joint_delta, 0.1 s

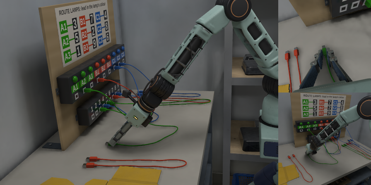R joints -32 29 -1 110 -82 19 104, 610 252 26, 67 3 -74, 5 -100 0, 14. Torso joints 255. Base. Camera 145 1249 570, 32 -89 -32, -95 -31 -7

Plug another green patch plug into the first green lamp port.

R502498502500506501493486 B500500500
